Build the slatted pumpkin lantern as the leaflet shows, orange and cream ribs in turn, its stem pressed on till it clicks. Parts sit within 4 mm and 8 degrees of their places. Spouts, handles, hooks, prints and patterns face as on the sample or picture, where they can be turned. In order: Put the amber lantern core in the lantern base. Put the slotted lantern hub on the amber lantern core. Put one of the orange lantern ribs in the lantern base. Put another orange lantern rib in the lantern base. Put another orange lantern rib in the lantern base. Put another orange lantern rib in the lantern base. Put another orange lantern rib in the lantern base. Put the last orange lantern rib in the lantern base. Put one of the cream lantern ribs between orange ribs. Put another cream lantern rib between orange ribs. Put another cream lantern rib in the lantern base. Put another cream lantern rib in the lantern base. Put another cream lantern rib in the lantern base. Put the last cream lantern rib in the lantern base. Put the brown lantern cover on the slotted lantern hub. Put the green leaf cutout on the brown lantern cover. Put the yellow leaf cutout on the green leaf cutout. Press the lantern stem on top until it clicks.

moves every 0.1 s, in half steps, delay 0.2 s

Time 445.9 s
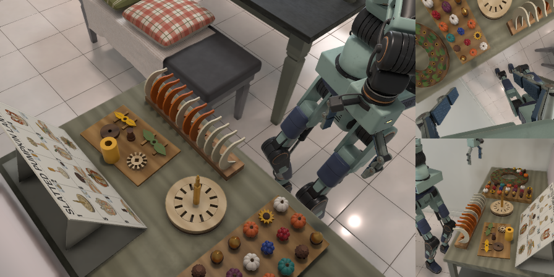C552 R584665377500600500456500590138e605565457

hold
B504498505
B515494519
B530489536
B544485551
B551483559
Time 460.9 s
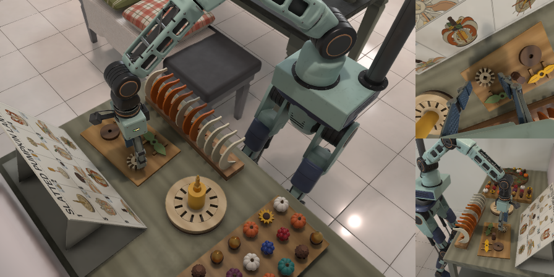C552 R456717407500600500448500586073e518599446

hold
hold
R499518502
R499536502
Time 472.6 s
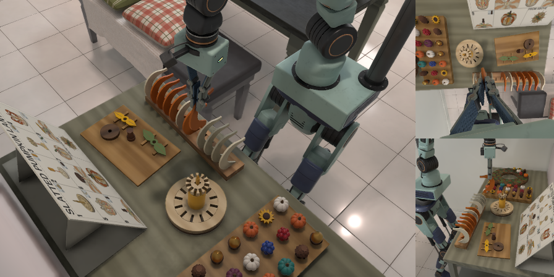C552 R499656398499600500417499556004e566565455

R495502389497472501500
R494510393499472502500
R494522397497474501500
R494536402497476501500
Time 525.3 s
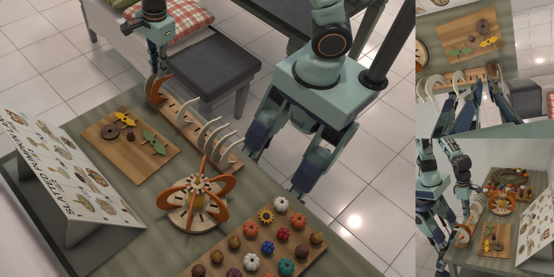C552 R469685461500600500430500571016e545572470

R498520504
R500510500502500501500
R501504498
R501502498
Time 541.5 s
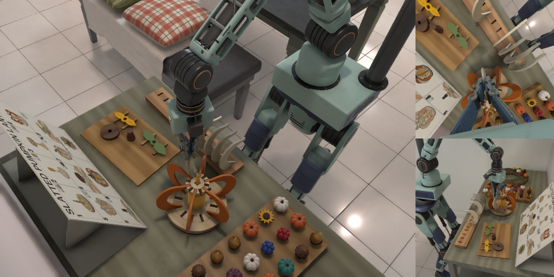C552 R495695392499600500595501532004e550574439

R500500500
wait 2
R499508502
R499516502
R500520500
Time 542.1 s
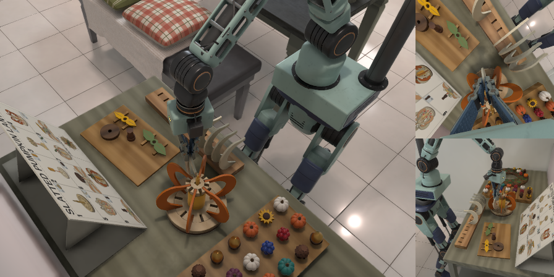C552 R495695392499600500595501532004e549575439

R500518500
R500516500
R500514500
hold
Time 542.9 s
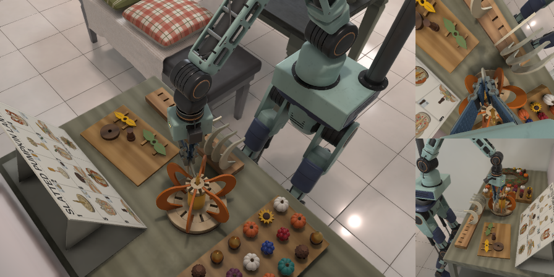C552 R495701392499600500595501532004e547576437

hold
hold
hold
hold
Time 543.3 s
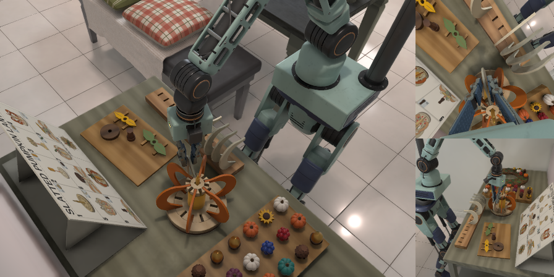C552 R495701392499600500595501532016e547577437

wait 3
R500478500
R500456500
R499442502500502500500
R498442508500506500500
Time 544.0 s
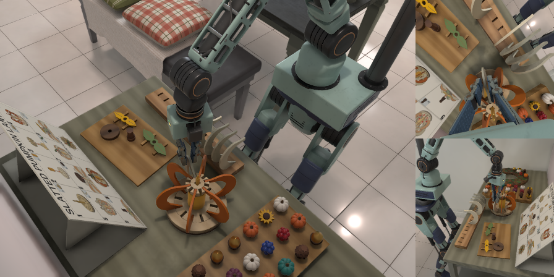C552 R494698392499600500595501532016e548576438

R497450521500516500500
R499460535500526500500
R496474545501530498500
R495482548501534498500
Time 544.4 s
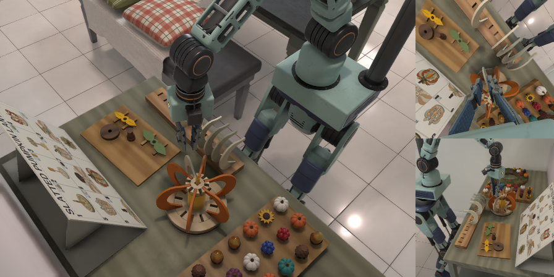C552 R494686395499600500597501524016e553572442

R495490548500536500500
R496496551500534500500
R496498551500534500500
R496498551501536498500
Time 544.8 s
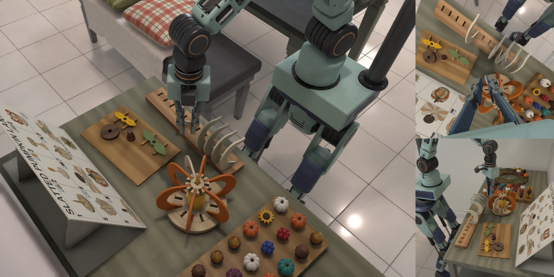C552 R493682405499600500600501498016e557569446

R496498549501536498500
R496498549502534501500
R496498551502536501500
R496498551500536500500
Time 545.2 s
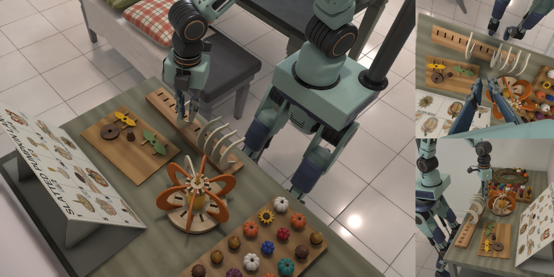C552 R492682417500600500596500471016e560567449

R494500550500536500500
R495502548500534500500
R495506548500534500500
R496514551503534499500
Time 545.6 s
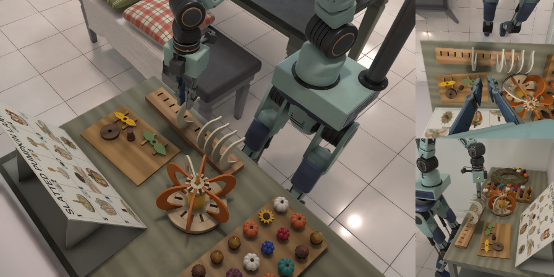C552 R491682428500600500585500447016e562566452

R496526545503530499500e489502510
R497534534500524500500
R498532519500514500500
R501528507500506500500
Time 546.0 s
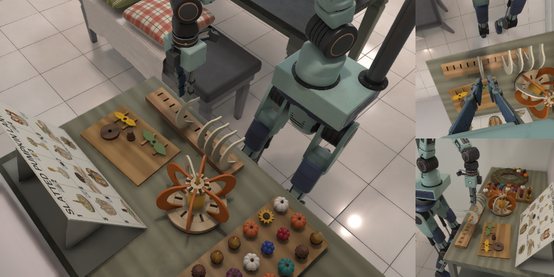C552 R490686438500600500570500428016e561566454

R500518500
R499508502
R500504500
hold
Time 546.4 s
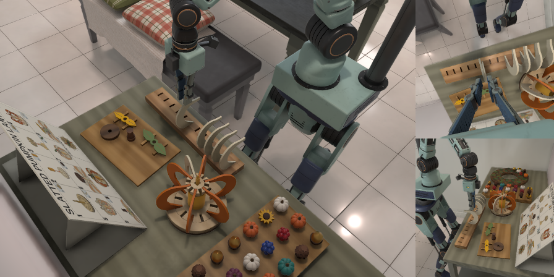C552 R489691439500600500566500425016e558567454

hold
hold
R500514500
R500530500
R500538500
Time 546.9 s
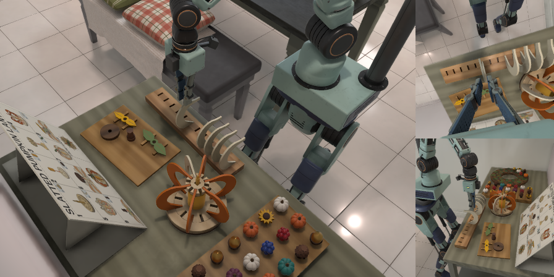C552 R489691439500600500566500425016e557567454

R500538500
R500530500
R500518500
R502508501
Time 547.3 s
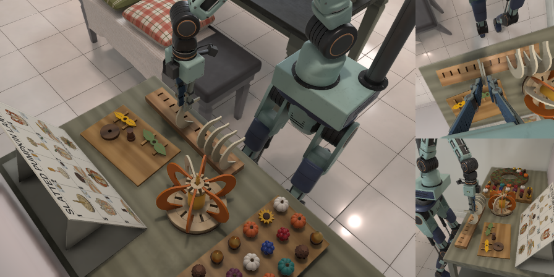C552 R490699439500600500566500425016e553569452

hold
hold
R500500500500500500484
hold
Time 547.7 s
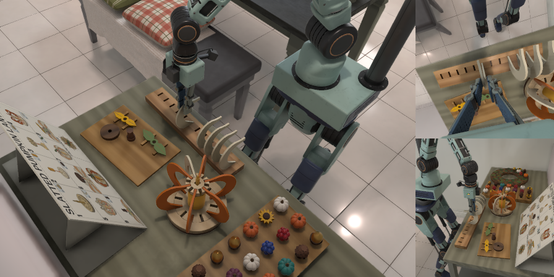C552 R490701440500600500566500425016e552570452

hold
hold
hold
hold
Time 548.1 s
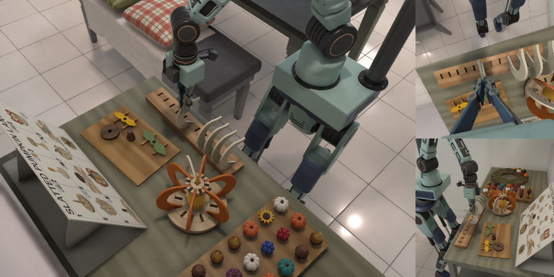C552 R490701440500600500566500425005e552570452

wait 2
R500476500
R500452500
R502438496500492500500
R503436490500482500500
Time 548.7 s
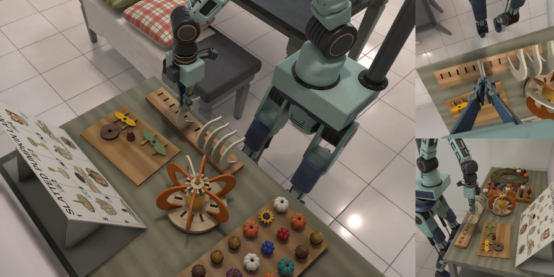C552 R490700439500600500566500425004e553569452

R508444484501472498500
R509458480501466498500
R508472479500464500500
R509482480500464500500
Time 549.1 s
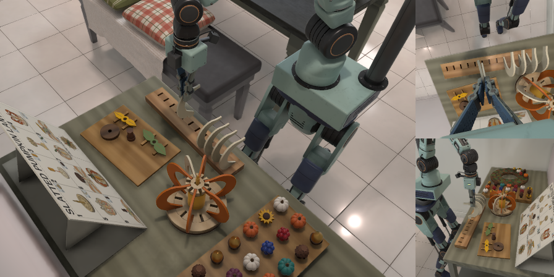C552 R491686438500600500575500434004e561566455

R510486478500462500500
R510488478500462500500
R508490479500462500500
R508490479500462500500
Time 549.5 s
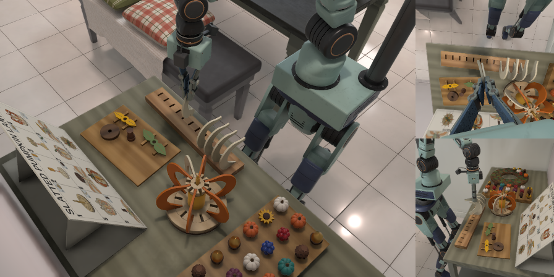C552 R493681433500600500590500457004e564565456

R510490478498464499500
R510490478498464499500
R509490480500464500500
R508490479500462500500
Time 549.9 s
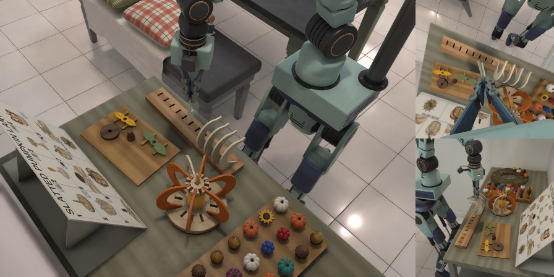C552 R495679428500600500599500485004e566564456

R509490477500462500500
R510490478500464500500
R509490480500464500500
R509488480500462500500
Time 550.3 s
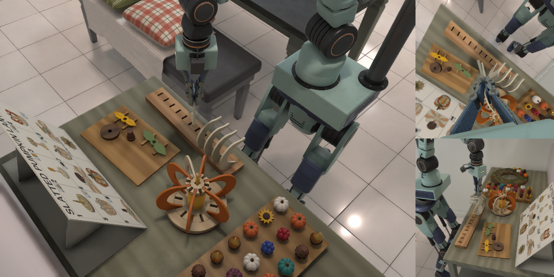C552 R497677424500600500599500514004e567564456

R510490478500462500500
R509490480500464500500
R508490479499464497500
R508490479499462497500
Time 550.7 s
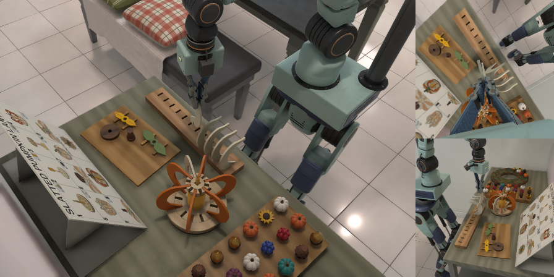C552 R499674419499600500591501541004e568564456

R508490479500462500500
R510490478499464502500
R510490478500464500500
R509490480500462500500
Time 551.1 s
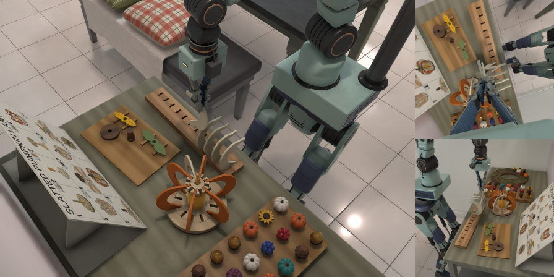C552 R501672415500600500576500565004e569564455

R509490480500462500500
R510490478500464500500
R509490477500464500500
R508490479500462500500
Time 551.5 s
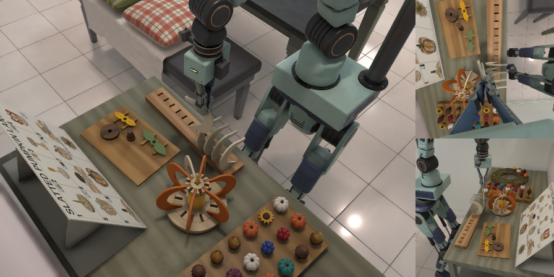C552 R503670410500600500555500584004e570563455

R509490480500462500500
R509490480498464499500
R510490478498464499500
R509490477500464500500
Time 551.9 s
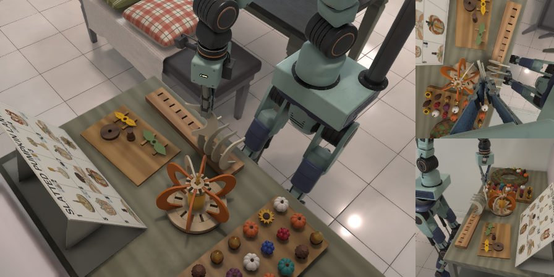C552 R505668406499600500529500596004e570563454

R509488477500464500500
R509490480500462500500
R509490480500462500500
R510490478500462500500
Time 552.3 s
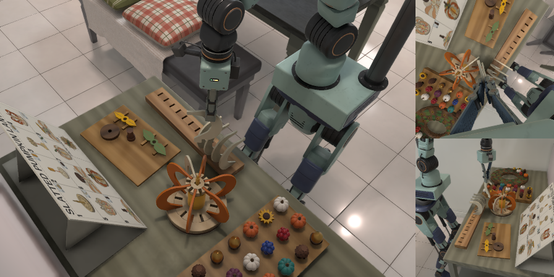C552 R507665401500600500502500600004e570563454

R509490477500462500500
R509490480500464500500
R509490480500464500500
R509492480500464500500
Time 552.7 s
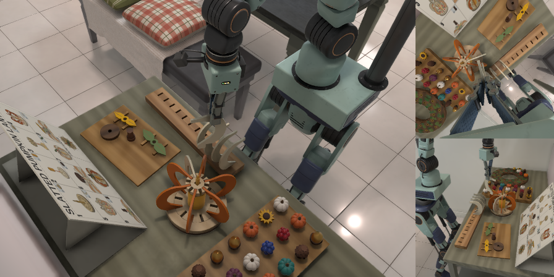C552 R510663396499600500473500596004e570564453

R509500477500462500500
R508512479500462500500
R509532480500464500500e480506495
R509554482498468499500
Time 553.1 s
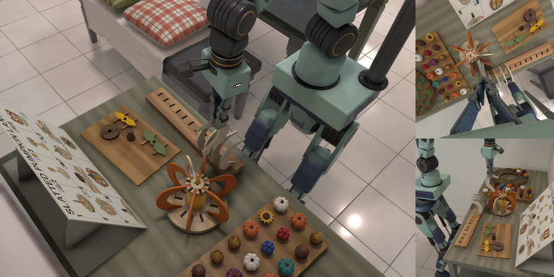C552 R512662392499600500447500585004e570564452

R506580487498474499500
R505596489500482500500
R503598493500490500500
R501590498
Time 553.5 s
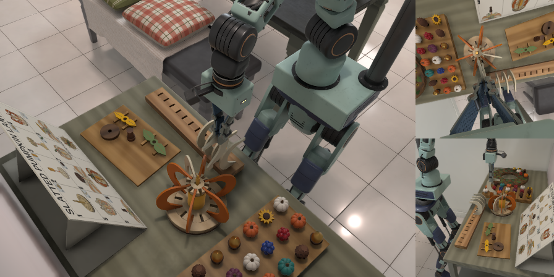C552 R513673388500600500428500569004e564566450

R499566502
R500538500
R502520501499500502500
R500510500
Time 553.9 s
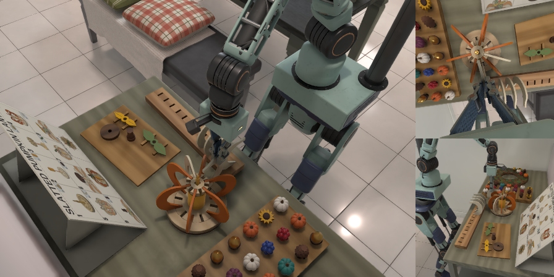C552 R514692387500600500425501566004e556570444

hold
hold
hold
R500508500
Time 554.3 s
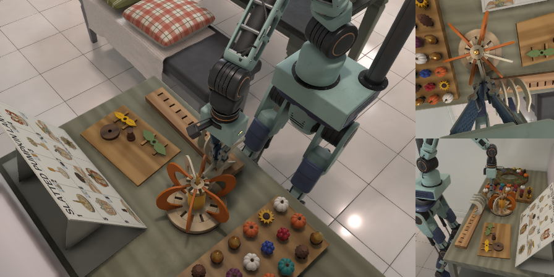C552 R514695387500600499425500566004e555571443

R499516502
R499522502
R500520500
R500516500
R500514500
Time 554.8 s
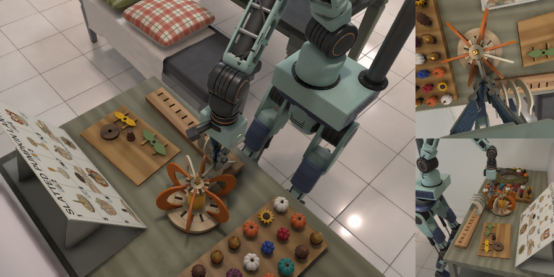C552 R514698387500600499425500566004e553572442

hold
R500502500
hold
hold
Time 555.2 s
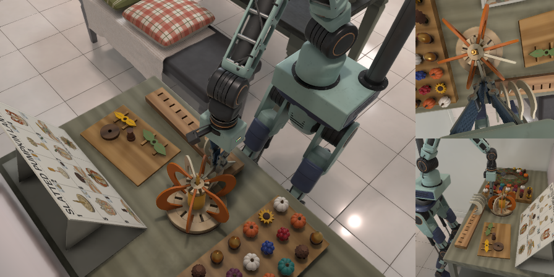C552 R514701387500600499425500566004e552573441

R500502500500500500510
hold
hold
hold
hold
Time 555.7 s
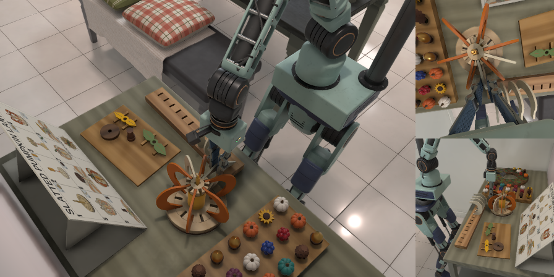C552 R514701387500600499425500566016e552573441

hold
hold
hold
R500474500
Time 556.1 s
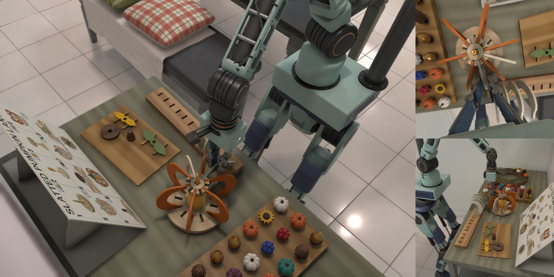C552 R514701387500600499425500566016e552573441

R500450500
R497432510500502500500
R495428524
R487440556501506498500
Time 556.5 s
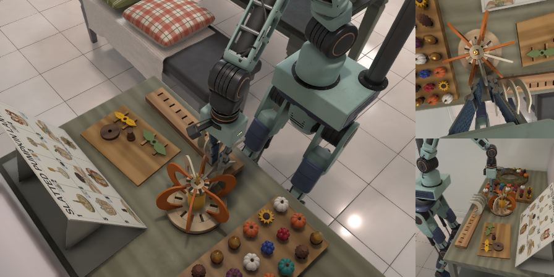C552 R514694388499600499425500566016e555571443

R480462584501510498500
R476482602500512500500
R476498602500510500500
R479518590502510501500
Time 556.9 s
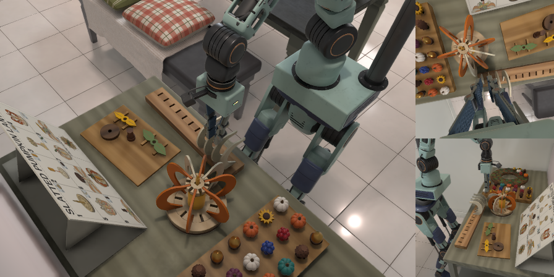C552 R510683401500600499429500570016e563566452

R483536574503508499500
R491538542
R497532516500502500500
R499520502
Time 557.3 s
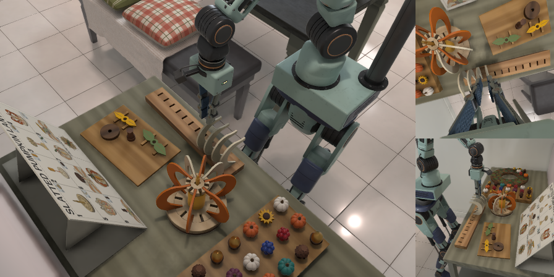C552 R506687420500600499434500575016e566564457

R500512500
hold
hold
R500500500
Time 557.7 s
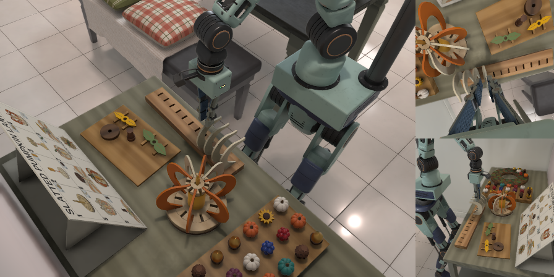C552 R506691420500600499434500575016e563565457

hold
R500502500
R500514500
R498528499
R498538499
R500538500
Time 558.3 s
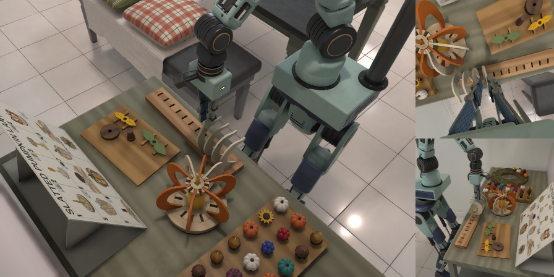C552 R506694420500600499434500575016e562565456

R502530501
R500518500
R500508500
hold
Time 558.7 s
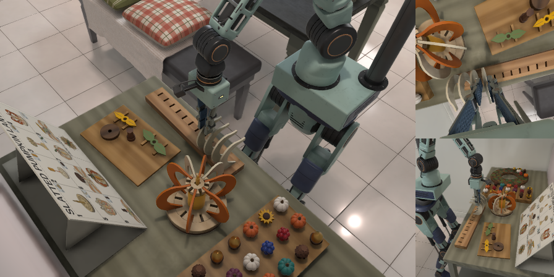C552 R505701420500600499434500575016e557567454

hold
R500500500500500500484
hold
hold
hold
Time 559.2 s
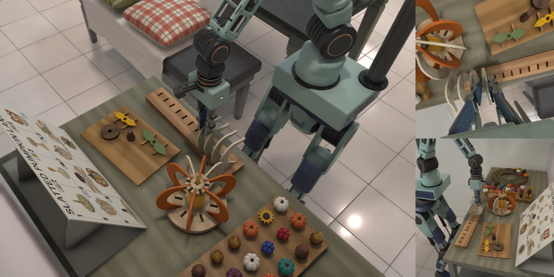C552 R505701420500600499434500575016e556568454

hold
hold
hold
hold
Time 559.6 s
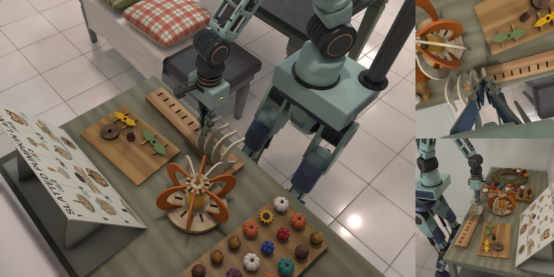C552 R505701420500600499434500575004e556568454

R500476500
R500448500
R500420496500498500500
R501402489500494500500
R499392479500490500500
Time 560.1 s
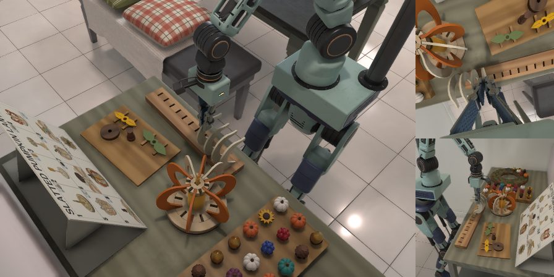C552 R505696420499600499434500575004e560566456

R500396467501484498500
R500412449501474498500
R501428434501466498500
R500452427500464500500
